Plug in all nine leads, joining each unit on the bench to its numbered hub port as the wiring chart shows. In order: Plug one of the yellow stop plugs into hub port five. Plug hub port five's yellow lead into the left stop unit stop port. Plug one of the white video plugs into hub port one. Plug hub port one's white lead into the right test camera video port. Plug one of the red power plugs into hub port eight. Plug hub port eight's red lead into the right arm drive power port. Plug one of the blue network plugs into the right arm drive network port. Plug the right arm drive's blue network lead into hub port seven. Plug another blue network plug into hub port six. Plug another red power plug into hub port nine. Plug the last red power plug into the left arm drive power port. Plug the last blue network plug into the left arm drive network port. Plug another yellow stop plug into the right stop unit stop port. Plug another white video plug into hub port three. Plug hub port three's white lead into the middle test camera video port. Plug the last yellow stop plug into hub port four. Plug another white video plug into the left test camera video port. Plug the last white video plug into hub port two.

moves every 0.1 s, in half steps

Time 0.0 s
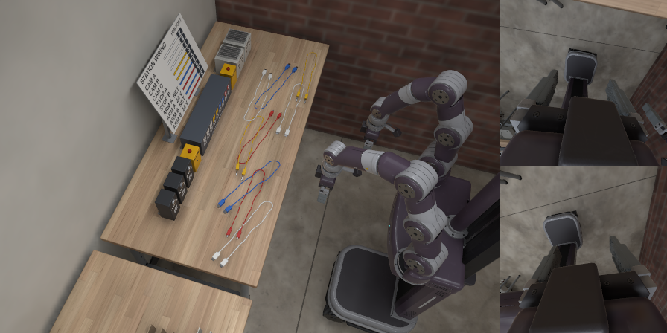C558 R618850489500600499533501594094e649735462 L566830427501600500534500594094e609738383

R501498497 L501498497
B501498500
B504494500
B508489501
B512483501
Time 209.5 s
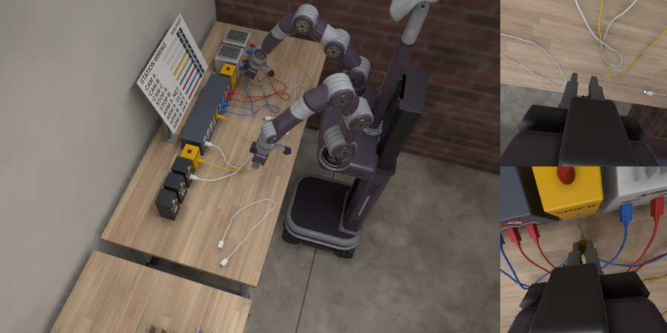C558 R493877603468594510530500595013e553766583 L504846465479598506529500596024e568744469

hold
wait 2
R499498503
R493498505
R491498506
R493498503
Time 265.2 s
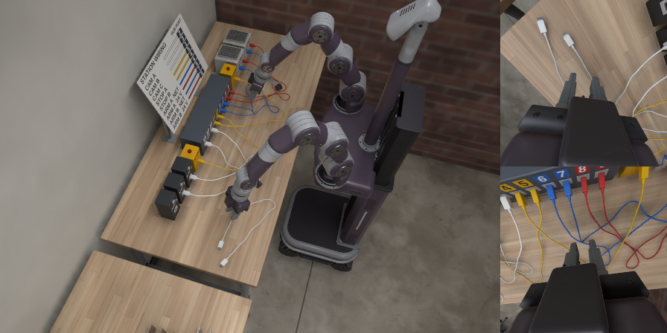C558 R503857563474596508529500596022e565749550 L479860415475596487451500587029e538753438

R582482556500500494500 L476522456497464503500
R580480556 L477524458497462503500
R579480557499500496500 L477526459495464504500
R580480556499500496500 L478528461495464504500
R582480556500500496500 L482534466497464503500
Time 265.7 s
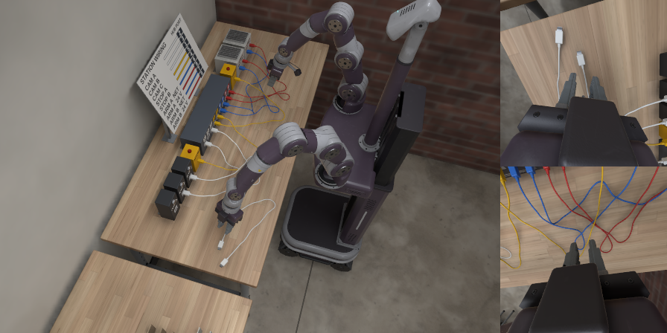C558 R525851579476597506529501596022e580743555 L473868403480595477424500565029e528761433

R580482556500500494500 L486538469496464501500
R574484550 L491542478494464502500
R565486545500500496500 L495544487495464504500
R551488536 L500536494497472503500
R535492523500502496500 L501524497496480501500
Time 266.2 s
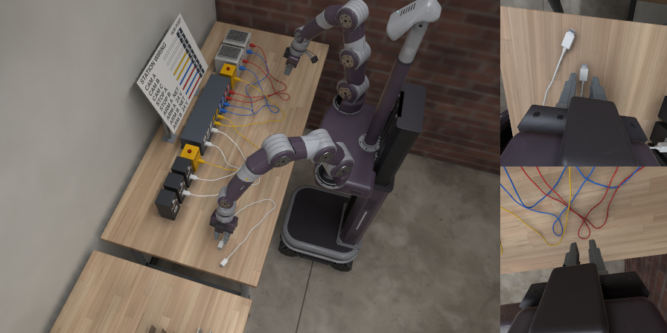C558 R542847591478597505529501596022e591740556 L470880398488594469407500538029e520773431

R518496512 L502510499498490501500
R507498506501500497500
hold
hold
hold
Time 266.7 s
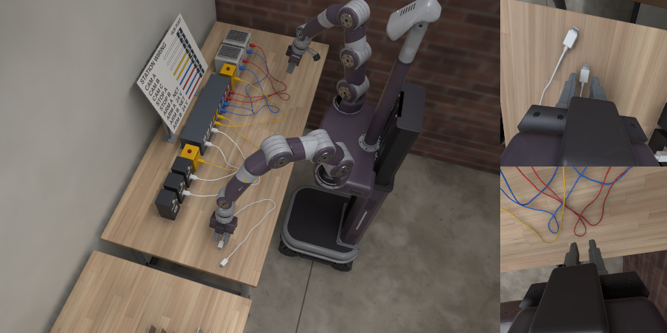C558 R544847593480598506529500596022e591740556 L470882398489594468406500534029e519774431

hold
L501498502
L500498504
hold
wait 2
L501500497500498500500
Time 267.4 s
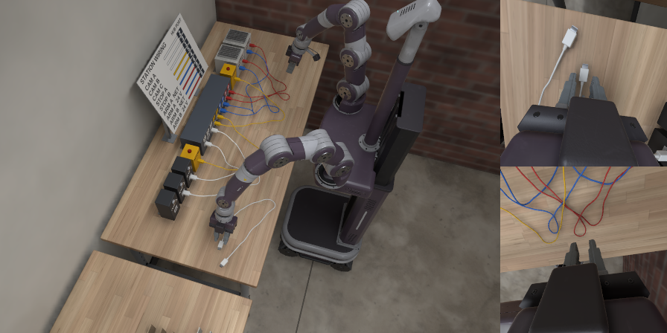C558 R544847593480598506529500596022e591740556 L470882398489594468406500534029e519774431

L500504496501494502500
R502500499 L500508496501492502500
L501508497498492501500
L502508499
L502508499
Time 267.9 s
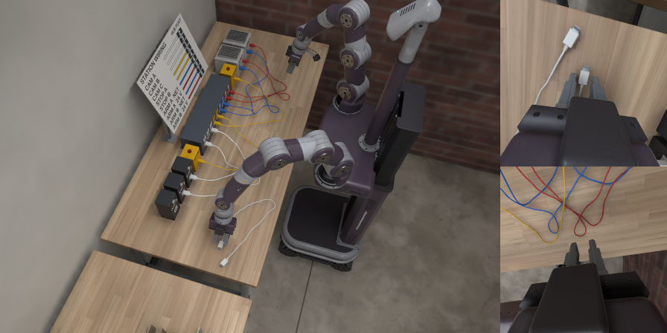C558 R544847593480598506529500596022e591740556 L470884398490594467404500528029e518776431

L502508499
L502508499
L500508500
L501510502
L503510501
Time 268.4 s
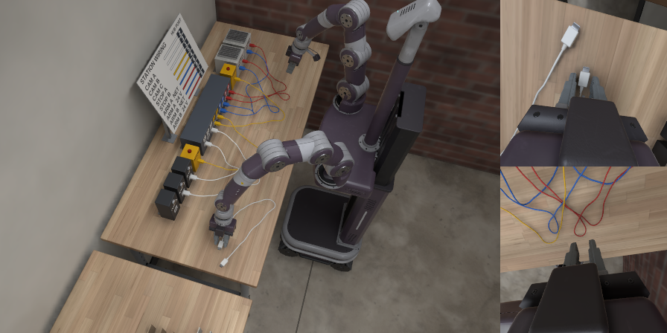C558 R544847593480598506529500596022e591740556 L470888398490594467404500528029e517779431

L503510501
L502510499
L502498499
hold
hold
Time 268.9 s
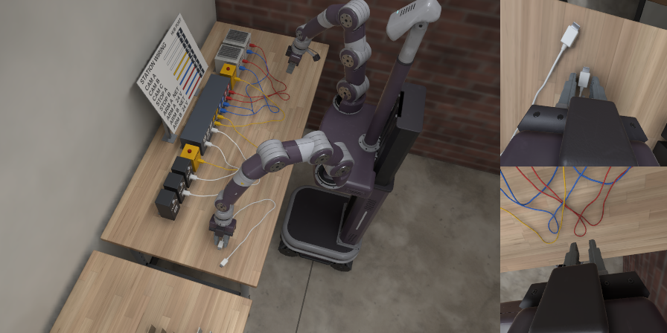C558 R544847593480598506529500596022e591740556 L469888397490594467404500528029e517779431

L503498501
hold
hold
hold
L503496501500500500471
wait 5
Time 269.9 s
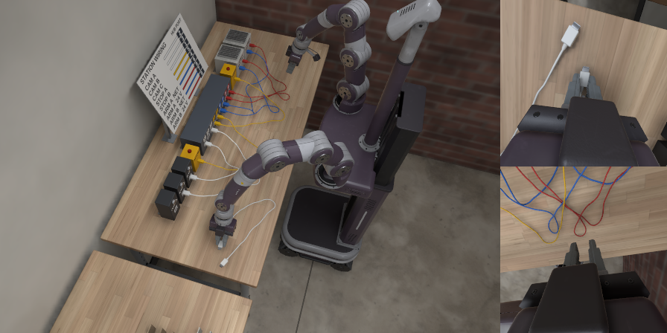C558 R544847593480598506529500596022e591740556 L470888398490594467404500528017e517779431

L502486499
L500472500
L501464502500508500500
L498462505500516500500
L492462507502526499500
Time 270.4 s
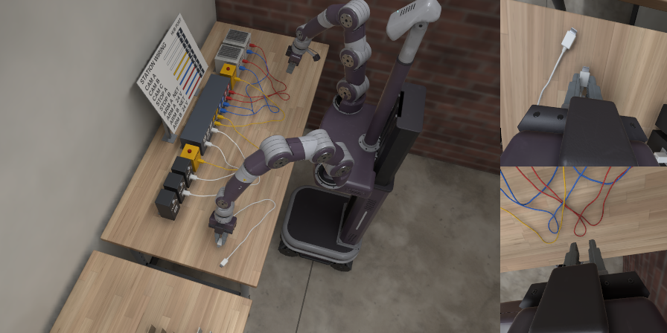C558 R544847593480598506529500596022e591740556 L469881398488594467406500534017e520774432

L487464511502534499500
L483466516500536500500
L478470520500536500500
L476474520500536500500
L475478523500538500500
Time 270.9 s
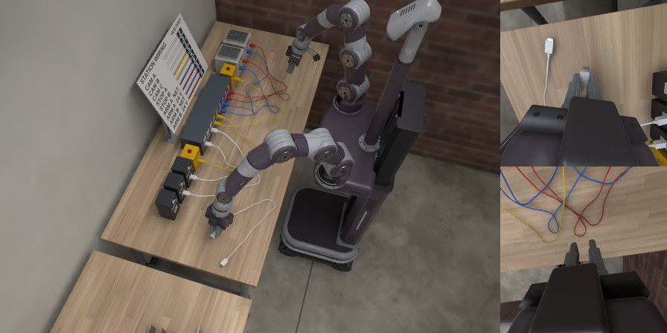C558 R544847593480598506529500596022e591740556 L463872402478594474423500564017e522768433

L474482526502538499500
L472486526502536499500
L470488527501536502500
L470490527501538502500
L472492526500538500500
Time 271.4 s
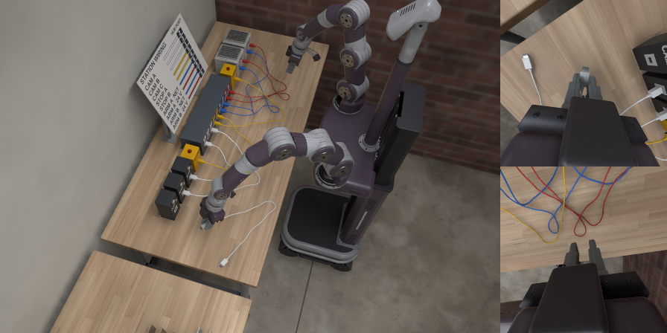C558 R544847593480598506529500596022e591740556 L455869409471594482447500585017e521767434

L472494528500538500500
L471494529501536502500
L471494529501536502500
L470494527500538500500
L472498528500538500500
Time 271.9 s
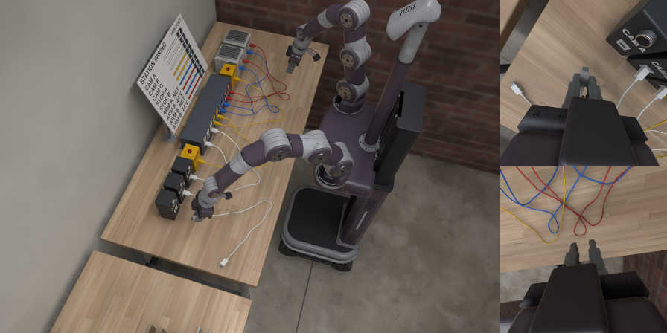C558 R544847593480598506529500596022e591740556 L446868417467594495484500599017e518770435

L472500528500538500500
L472502528503538501500
L472506526503538501500
L475510523501534502500
L481520516500528500500
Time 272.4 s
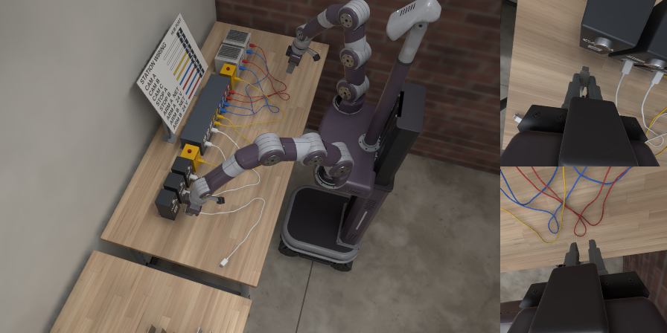C558 R544847593480598506529500596022e591740556 L438870425467594508520499598017e513776435

L485526510500520500500
L486528508499510503500
L485522506499504503500
L487512505
L489502504
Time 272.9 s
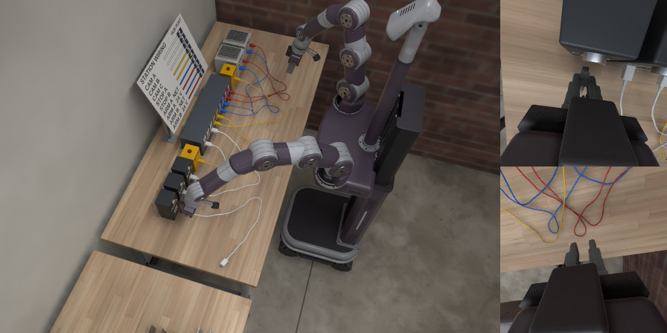C558 R544847593480598506529500596022e591740556 L433877427468594511530499595017e509784434

L494498502
hold
hold
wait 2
L501498502
L495498504
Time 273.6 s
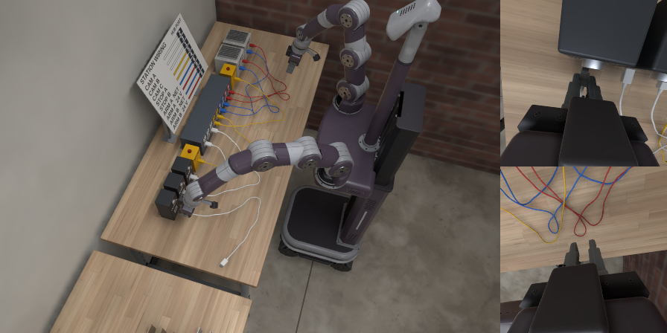C558 R544847593480598506529500596022e591740556 L432877427468594510530500595017e508785435

L493498505
L491498506
L491498504
L493498503
L491496504
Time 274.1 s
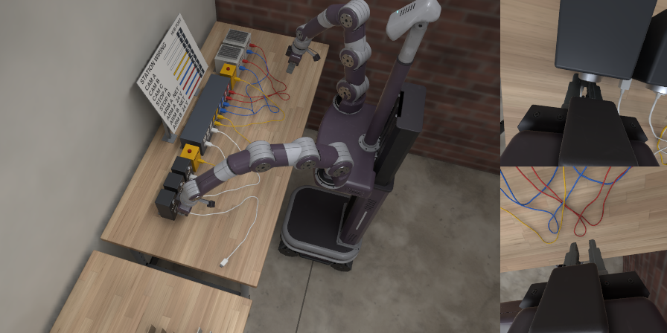C558 R544847593480598506529500596022e591740556 L429877429468594510530499595017e507787435

L491496504
L488500503501500502500
L484500504501500504500
L483500505
L481500506500500504500
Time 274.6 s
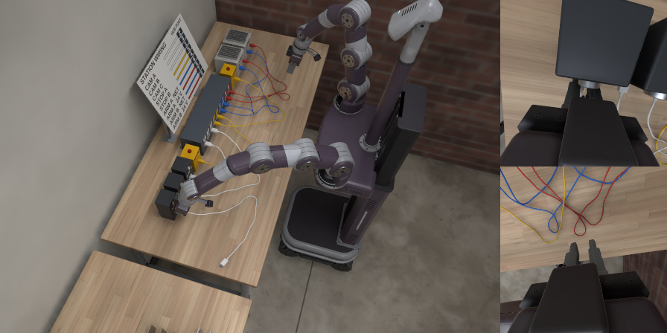C558 R545847592480598506529500596022e591740556 L427877429468594511530499595017e506790435

L481500506
L479500506
L475500508500498506500
L496502501500500500500
L496500501501500504500
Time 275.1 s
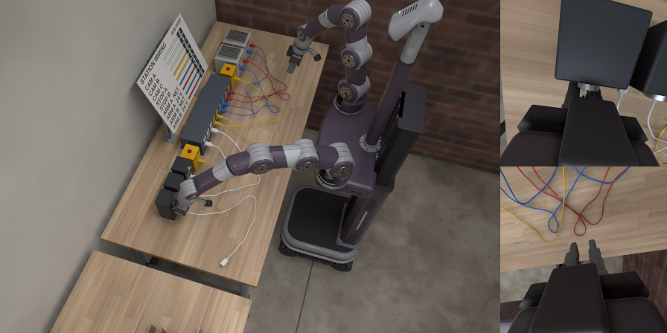C558 R545847592480598506529500596022e591740556 L427877429469594511530499595017e505791436

hold
hold
hold
hold
L499500503500498504500
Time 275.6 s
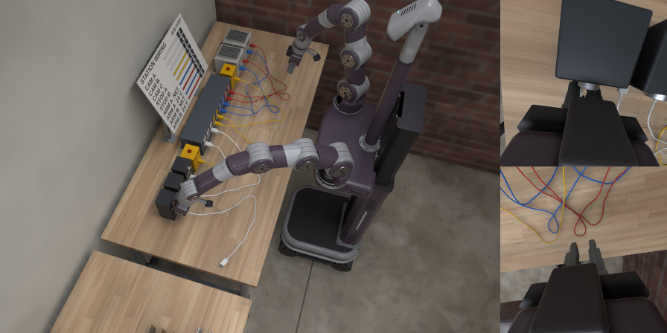C558 R544847592480598506529500596022e591740556 L427877429468594511530499595017e505790435

L504500500
L504500500501500502500
hold
hold
L504498500500500500510
L504498500500500500509
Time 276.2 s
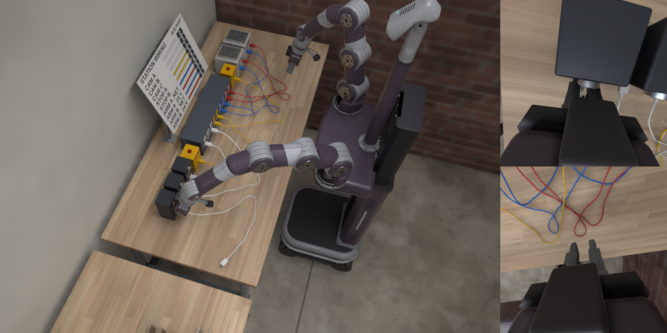C558 R544847593480598506529500596022e591740556 L427877429466593511530500596017e506788435

hold
hold
hold
L503498501
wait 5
L502496499
hold
L504498499
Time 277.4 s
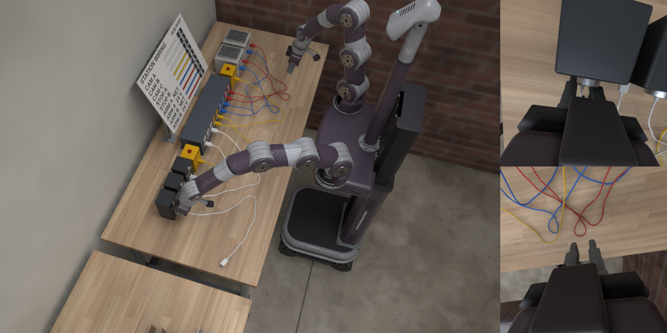C558 R544847593480598506529500596022e591740556 L428877429466593511530499596026e506788435

hold
L502498499
L502494499
L504484500
L509474496
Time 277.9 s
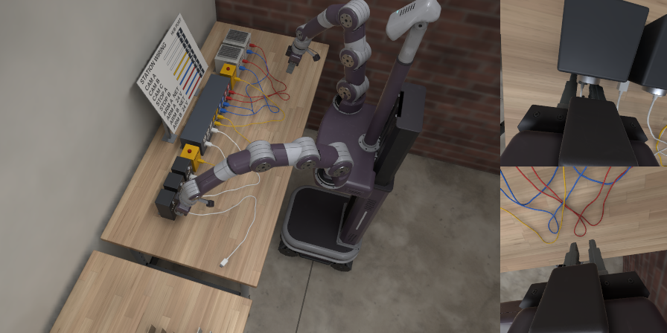C558 R544847593480598506529500596022e591740556 L428875429466593511530500596026e507787435

L520464486500494500500
L533460474500484500503
L545466461500476500500
L552478451501470497500
L554488446501466497500
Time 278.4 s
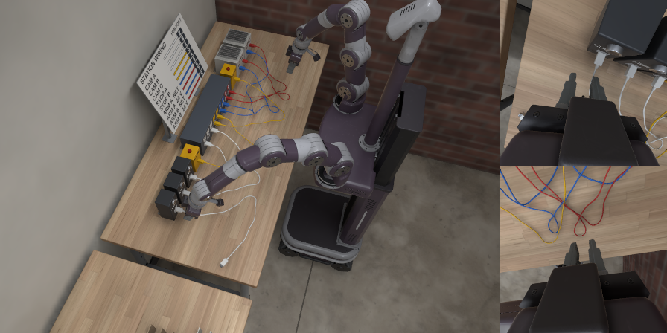C558 R544847593480598506529500596022e591740556 L439867418464593504509499600029e514776433

L553494444499466498500
L552496443499466498500
L554500442499466498500
L554500442499466498500
L556502441499466498500
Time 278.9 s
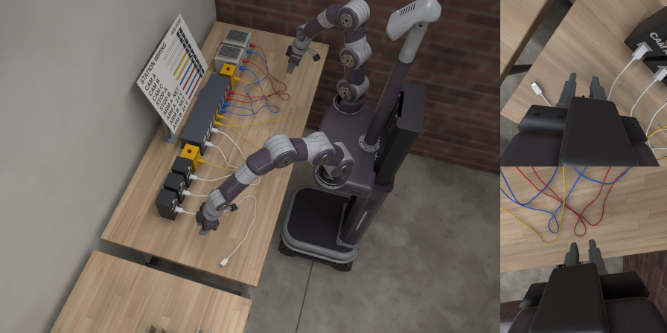C558 R544847593480598506529500596022e591740556 L453867402466594493477499597029e522769428

L557504443499466498500
L555504444500466500500
L554506442500466500500
L555512444499466498500
L552522447499466498500
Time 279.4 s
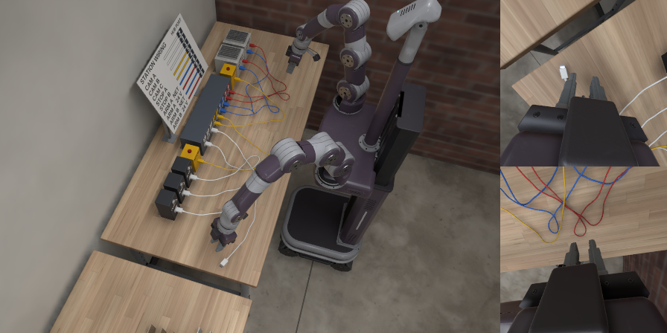C558 R544847593480598506529500596022e591740556 L467870387470594483447499585029e528766422

L547534451499464498500
L535544464499464498500
L520546479500468500500
L512538491500474500500
L505522496498480501500
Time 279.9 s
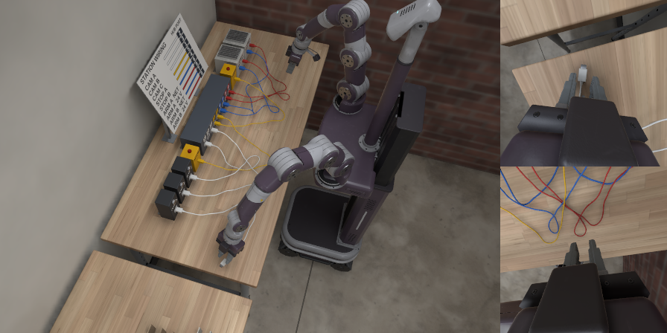C558 R544847592480598506529500596022e591740556 L474881380477594475425499566029e526772418

L504510500
hold
L503498501
hold
L502500499500498500500
L502502499499496498500
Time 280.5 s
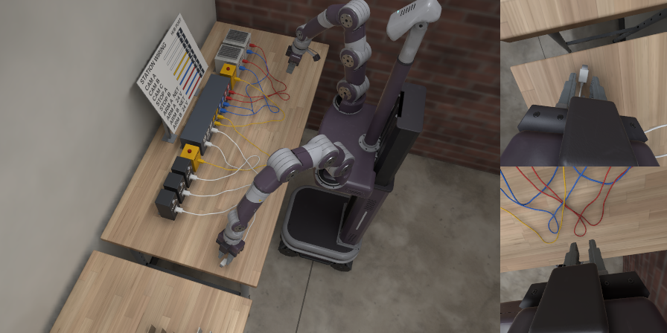C558 R544847592480598506529500596022e591740556 L474882379478594474423499564029e525774418

L500506500499496498500
L499508498500496500500
L499508498500496500500
L500508500500496500500
L503508501
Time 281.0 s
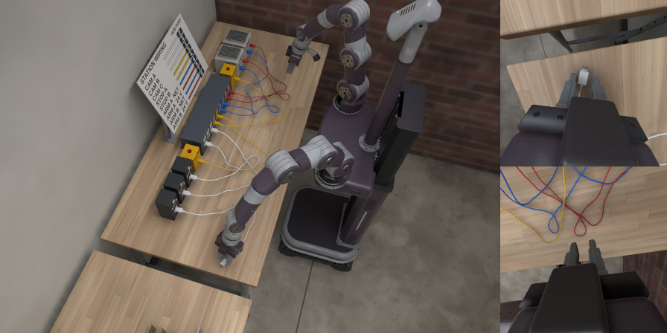C558 R544847592480598506529500596022e591740556 L473885379480594473421500561029e524776418

L503508501
L502510499
L502510499
L503508501
L503506501
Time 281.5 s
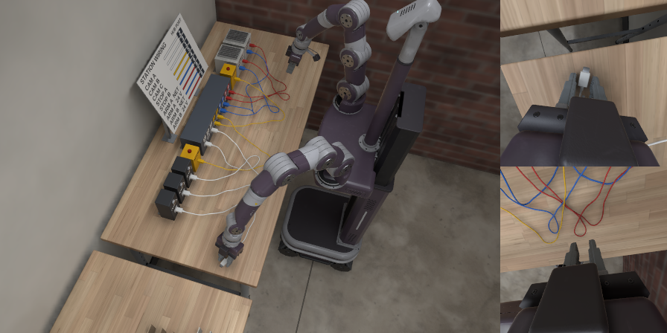C558 R544847592480598506529500596022e591740556 L474888379480594473420500561029e523779417

L500508500
L503498501
hold
hold
hold
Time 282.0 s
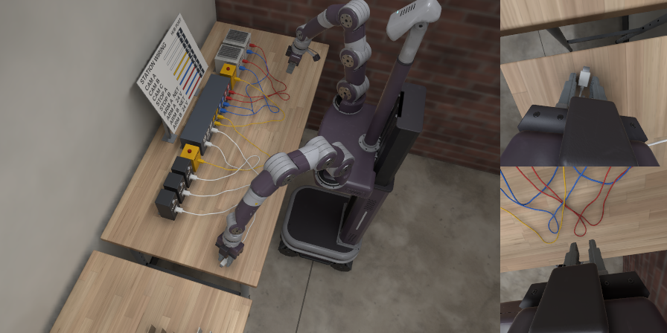C558 R544847592480598506529500596022e591740556 L474888379480594473421500561029e523779417

hold
hold
L501496497
L501496497500500500471
hold
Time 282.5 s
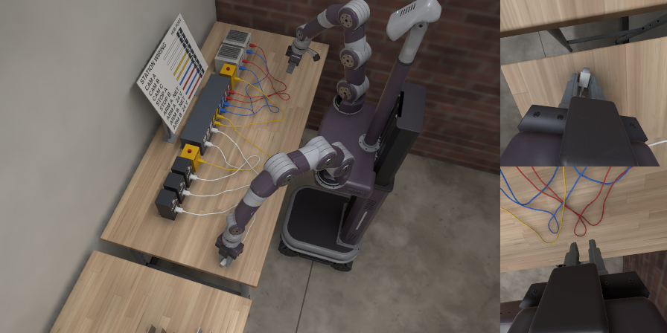C558 R544847592480598506529500596022e591740556 L474888379480594473421500561017e523779417

hold
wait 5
L501496504
hold
hold
hold
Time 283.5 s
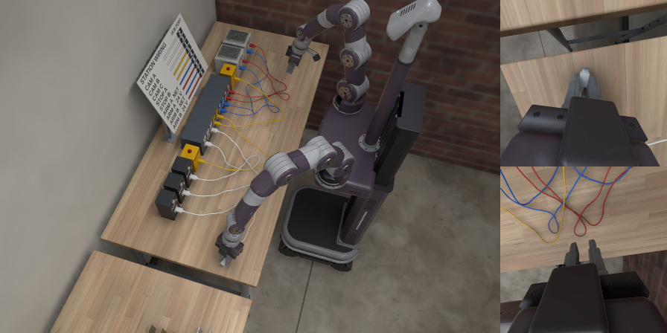C558 R544847593480598506529500596022e591740556 L473887379480594473421500561017e523778417

L503486501
L503472501
L503454507500506500500
L502444521500512500500
L500442548500516500500
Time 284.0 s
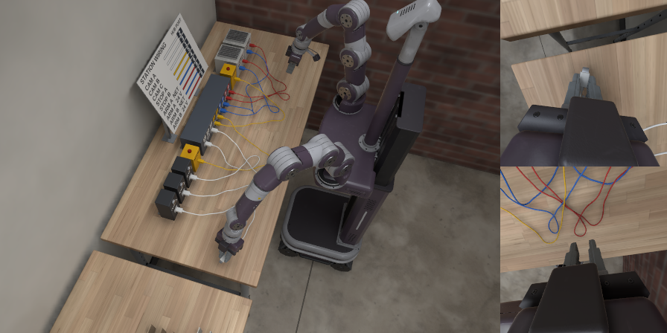C558 R544847592480598506529500596022e591740556 L473879381478594474423500564017e526772420

L498448572502522499500
L495462590501524497500
L494478599501524497500
L496488605502526499500
L496494605502526499500
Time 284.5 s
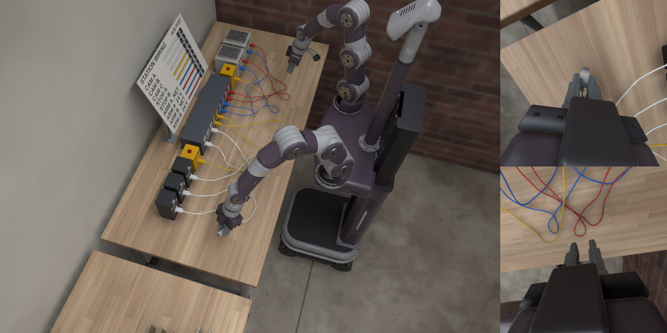C558 R544847593480598506529500596022e591740556 L472870405474594479440501580017e530762433

L496498605502524499500
L496498605502524499500
L497496607504526499500
L497496607504526499500
L497498607503524501500
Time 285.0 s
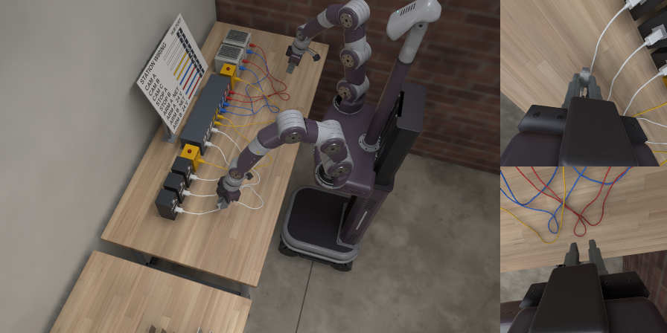C558 R544847593480598506529500596022e591740556 L470869434471595486460501591017e531759446

L497498607502524499500
L497496607502526499500
L497498607504526499500
L497498607504524499500
L498496604502524499500
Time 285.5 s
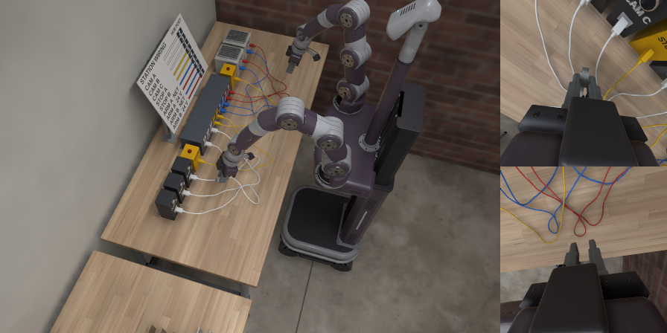C558 R544847593480598506529500596022e591740556 L469868463469595494482501598017e531759459

L498496604502526499500
L497496607502526499500
L496496605502526499500
L498496604502524499500
L498498604502524499500
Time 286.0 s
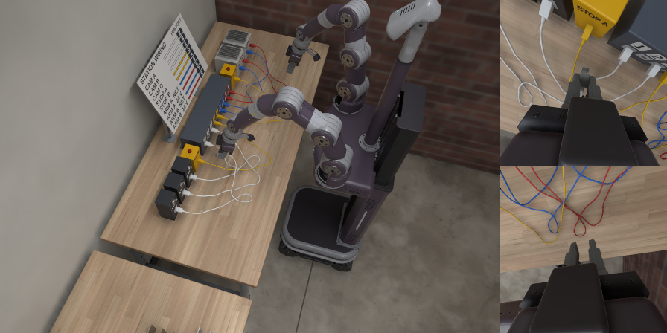C558 R544847593480598506529500596022e591740556 L468867492469595501505501600017e530762472

L496502603502526499500
L495506595503526501500
L494514582502524499500
L491526558502520499500
L488536535503514501500
